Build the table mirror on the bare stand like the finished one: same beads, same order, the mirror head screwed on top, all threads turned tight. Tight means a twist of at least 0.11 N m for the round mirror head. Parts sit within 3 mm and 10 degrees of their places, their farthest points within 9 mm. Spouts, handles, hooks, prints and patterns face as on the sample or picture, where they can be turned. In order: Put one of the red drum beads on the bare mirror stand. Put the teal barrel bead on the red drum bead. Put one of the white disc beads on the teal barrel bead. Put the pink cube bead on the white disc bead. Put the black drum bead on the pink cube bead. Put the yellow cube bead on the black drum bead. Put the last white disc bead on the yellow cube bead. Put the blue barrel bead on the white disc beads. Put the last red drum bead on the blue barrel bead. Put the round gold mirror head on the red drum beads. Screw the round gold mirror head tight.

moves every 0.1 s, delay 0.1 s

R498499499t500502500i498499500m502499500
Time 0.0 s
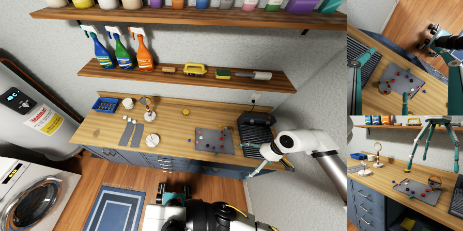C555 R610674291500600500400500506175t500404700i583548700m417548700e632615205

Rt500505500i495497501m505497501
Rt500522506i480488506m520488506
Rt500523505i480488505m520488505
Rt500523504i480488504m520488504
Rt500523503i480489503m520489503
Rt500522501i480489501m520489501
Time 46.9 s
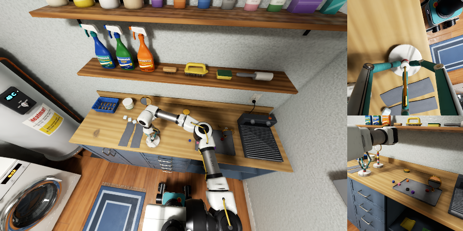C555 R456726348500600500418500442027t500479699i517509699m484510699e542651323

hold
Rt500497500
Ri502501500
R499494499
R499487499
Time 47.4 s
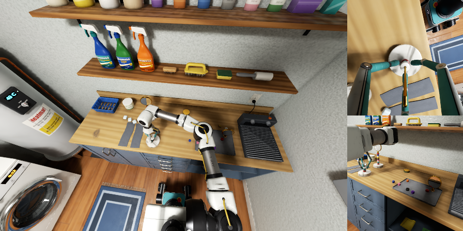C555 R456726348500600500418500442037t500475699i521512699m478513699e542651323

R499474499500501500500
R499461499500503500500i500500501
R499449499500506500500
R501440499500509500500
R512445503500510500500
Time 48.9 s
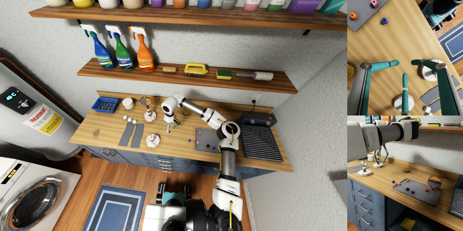C555 R497709361500600500403500474038t500475699i522513700m478513699e576643319

R563522490499511500500
R562521484500511499500e556509474
R561521478500511499500
R558520475500511499500
R556520474499511500500
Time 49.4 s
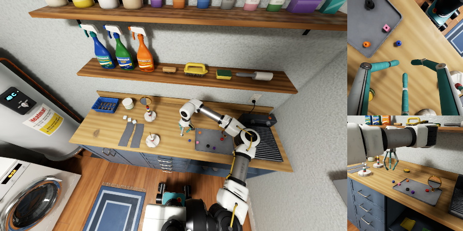C555 R526720356500600500400500492038t500475699i522513700m478513699e604648307

R552519475499510500500
R546517477500509500500
R538516480500507499500
R530515484500505499500
R521512489
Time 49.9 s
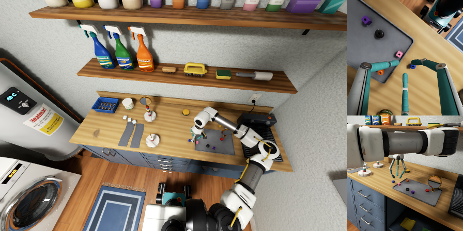C555 R545727348499600501400499505038t500475699i522513700m478513699e618652296

R511507493
hold
hold
hold
R501510499500504500500t500502501i497498500m501499501
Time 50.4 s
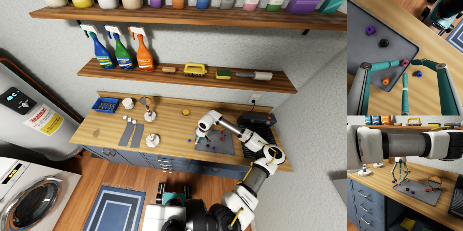C555 R551731345500600500400500507038t500475699i522513700m478513699e622654292

R504520499500507500500t500502500i496498499m502499500
R504525499t500507498i489494497m510494498e503509497
R502521499t500501500i499499500m501500500
R500513499500501500500t500506499i494496498m506497498
Rt500499501i505503501m497502501
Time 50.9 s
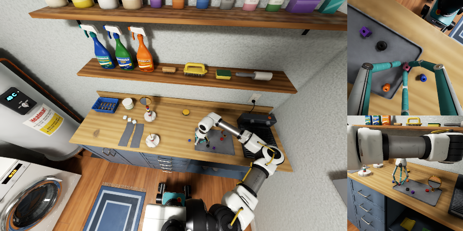C555 R552739345500600500401500513026t500479699i515509699m483510699e623657291

hold
Rt500497501
hold
hold
Rt500505500i496498500m504497500
Rt500510500i491495500m509495500
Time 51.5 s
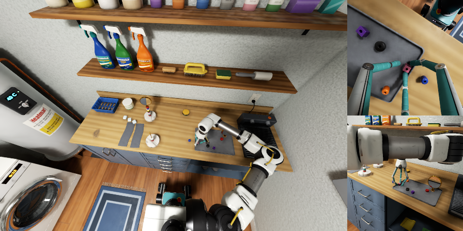C555 R553740345500600500401500513031t500479699i519511699m482511699e623657291

Rt500503499i497498499m504498499
Rt500508497i490494497m510494496
Rt500511495i484491493m517491493
Rt500514495i480490492m519490492
Rm519491493
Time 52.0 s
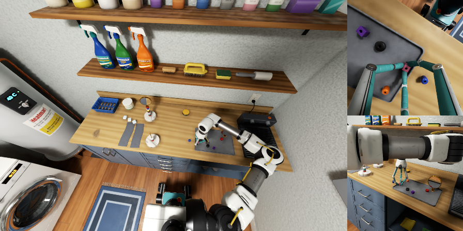C555 R553740345500600500401500513013t500490697i514506698m488505698e623657291

hold
R498493499t500509497m519492493
R495482499
R487469500500497500500
R476460500500492500500
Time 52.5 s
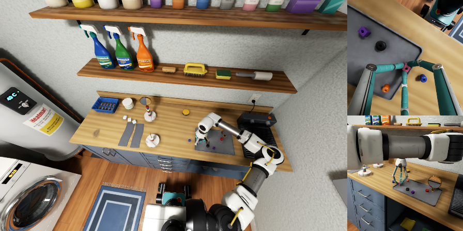C555 R552737345500600500401500513012t500490697i513506698m488505698e622657291

R463458501500487500500
R452460501500483500500
R444465501500482499500e465482530
R439470502500482500500e460482531
R437473502500482500500e456485531
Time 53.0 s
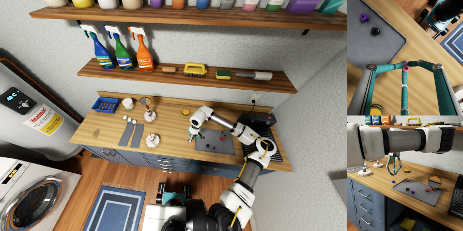C555 R534721346500600500400500492012t500490697i513506698m488505698e613650300

R436474502500481500500e454486529
R436475501500481500500i480493492m520493492
R437475502501481500500
R436475501501482501500
R436475501501482501500
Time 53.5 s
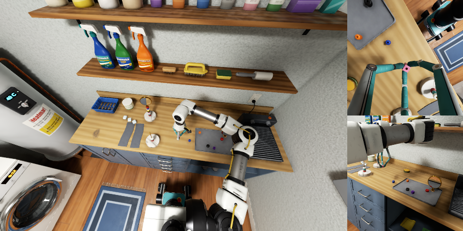C555 R508710346500600500406500465012t500490697i513506698m488505698e592642312

R436475501500482500500
R437475502500482500500
R437475502500482500500
R438476501500482500500
R441478501501483501500
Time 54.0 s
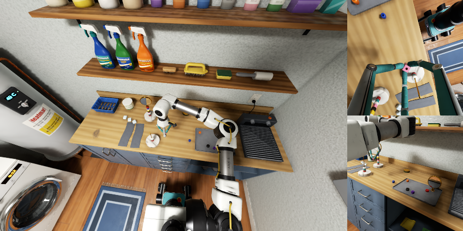C555 R482699347500600499419500442012t500491697i513506698m488505698e568637319

R445481501501484501500
R452486501501486501500
R458490500501488500500
R467497500501491500500
R476503500t500508498m521494492
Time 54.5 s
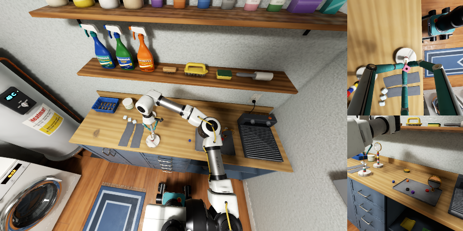C555 R461693348500600500433500425012t500491697i513506698m488505698e546634320

R485506500
R493505500
R497502499i479493493
hold
hold
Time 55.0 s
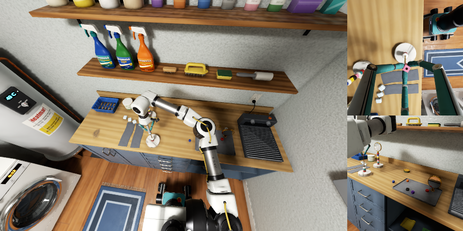C555 R456695348500600500436500423012t500491697i514506698m488506698e540635319

hold
R501500501
R502501502
R502504502i478493492
R500505501
R499506499
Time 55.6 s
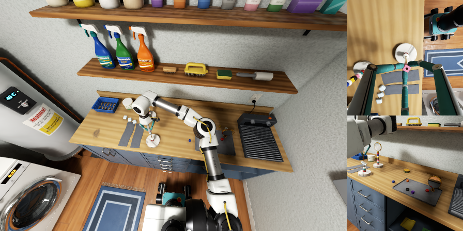C555 R457696349500600500436500424012t500491697i514507698m488506698e540635319

R499506499
R499505498
hold
R499501499t500507498i478493492m522493492
hold
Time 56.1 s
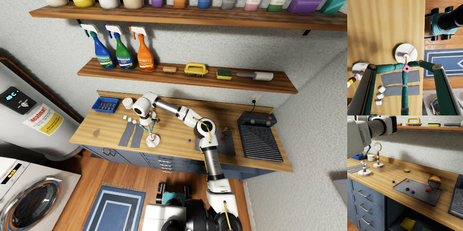C555 R457698349500600500436500424012t500491697i513507698m488506698e541636320

hold
R499509499
R499520499
R499531499m522494491
R499536499
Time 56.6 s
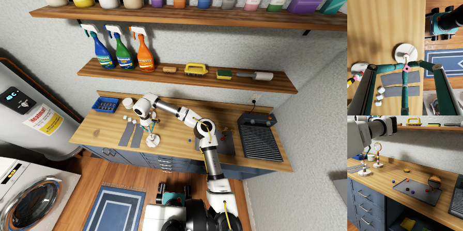C555 R457701349500600500436500424012t500491697i513507698m488506698e541638320

R499537499
R499535499
R499530499t500506497
R499526499t500506498i477493491
R499521499
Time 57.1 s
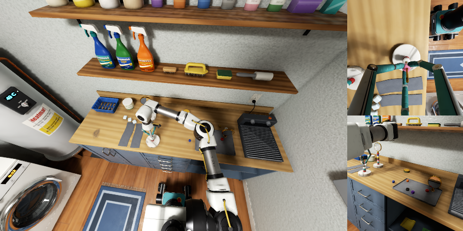C555 R457716349500600500436500423012t500491697i513507698m488506698e542646322

R500517499
hold
hold
R499501499
R499500499
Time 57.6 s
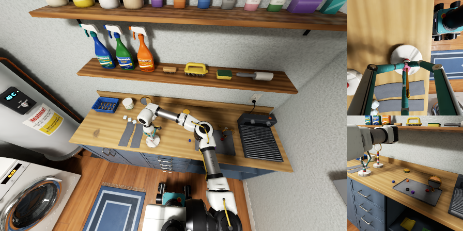C555 R457723349500600500436500424012t500491697i513507698m488506698e542649322

hold
Rt500505498i477494491
Rt500503499i488497496m512497496
Rt500501500i500499500m500500501
Rt500499500i501500500m499500500
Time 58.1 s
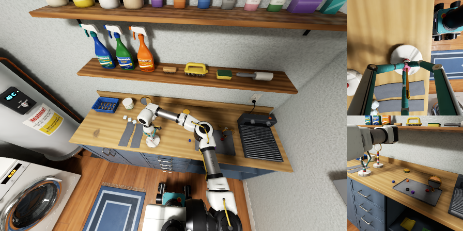C555 R457723349500600500436500424013t500491697i513507698m488506698e542649322

Rt500498500i501501500m499501500
Rt500498500i501501500m499501499
Rt500497500i502502500m498501500
Rt500490501i507504500m493504500
Rt500489501
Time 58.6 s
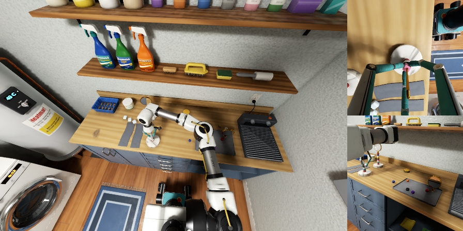C555 R457723349500600500436500424020t500487698i517509699m485508699e542649322

Rt500491502i503502501m495504501
hold
R499495499t500498501
R499487499t500499500
R499474499
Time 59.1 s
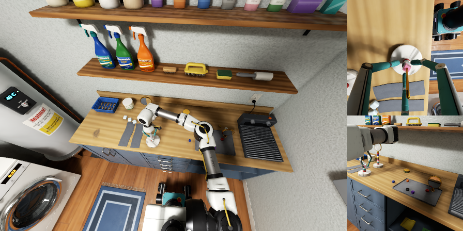C555 R457723349500600500436500424036t500476700i521512700m478513700e542649322

R499462499500501500500
R501450500i501501500
R503441502500503500500
R514444509500503500500
R529456519500504499500
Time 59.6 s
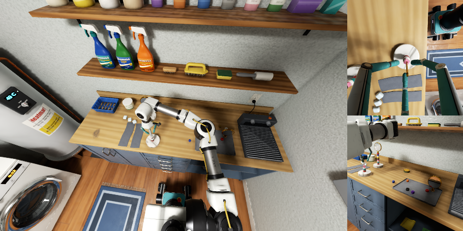C555 R457707349500600500435500424037t500475700i522513700m478513700e542641321

R545474527500504499500
R555488530500503500500
R561500525500503500500
R563508516500503500500
R564513505500504500500
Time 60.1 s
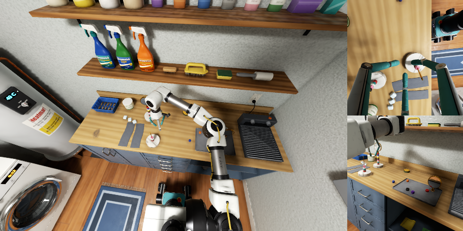C555 R478696361500600500430500428037t500475700i522513700m478513700e560636320

R564516496500504499500
R564518490500504499500
R562520485499503499500
R561522482499503500500
R561522480499503500500
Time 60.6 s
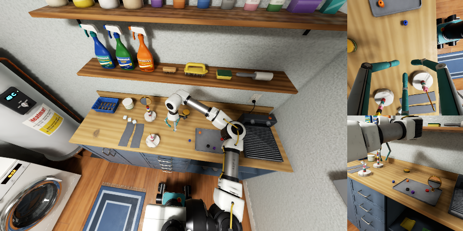C555 R505703359500600500427500432037t500475700i522513700m478513700e586641315

R561522479500504500500
R560522478500504499500
R560522478500504499500
R560521479499503499500e551512464
R560521479499503500500e549513461
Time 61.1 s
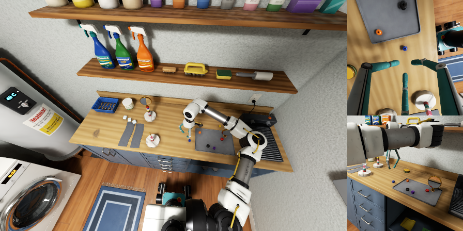C555 R529712352500600501423500436037t500475700i522513700m478513700e605647306

R560522479499503500500e547513458
R559522479500503499500
R557521480500503499500
R553519481500503499500
R547519483500503500500
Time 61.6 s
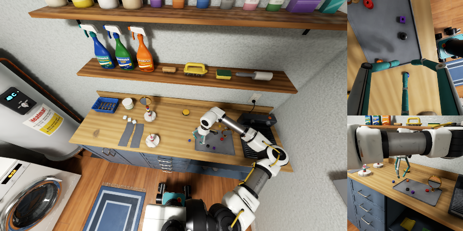C555 R555722343500600500421500439037t500475700i522513700m478513700e625652288

R540518486500503500500
R531516489
R522513491
hold
hold
